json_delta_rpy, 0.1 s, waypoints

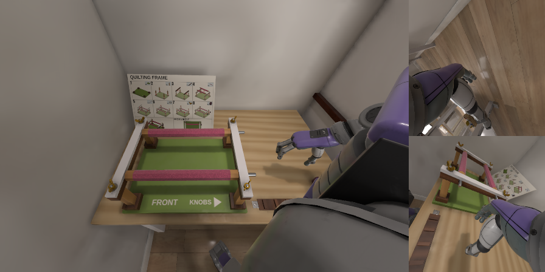R 127 -446 915, -3 2 -100, 89 45 -2, 70, tips 15 4 124, 23 89 126, 6 89 125, -10 40 66. L -195 246 483, -64 -65 -40, 31 -70 64, 96, tips 15 12 123, 21 -106 124, 4 -106 125, -13 -107 122. Base. Head -40 50. Camera 139 -50 1327, 49 -42 -76, -64 -76 0

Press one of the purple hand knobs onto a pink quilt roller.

{"right": {"position": {"x": -90.4, "y": -27.2, "z": -43.3}, "rotation": {"roll": -0.1, "pitch": -0.5, "yaw": 10.2}, "thumb": {"thumb_x": -0.6, "thumb_y": 0.1, "thumb_z": 0.4}, "index": {"index_x": 0.0, "index_y": 0.2, "index_z": 0.0}, "middle": {"middle_x": 0.2, "middle_y": -0.7, "middle_z": -0.9}, "ring": {"ring_x": 0.0, "ring_y": 0.0, "ring_z": 0.1}}, "left": {"position": {"x": -1.1, "y": -0.1, "z": 0.8}, "rotation": {"roll": 0.0, "pitch": 0.0, "yaw": -0.2}}, "base": {"forward": 0.1, "left": 0.0, "turn_left": 0.0}, "head": {"pan": 0.9, "tilt": 0.0}}
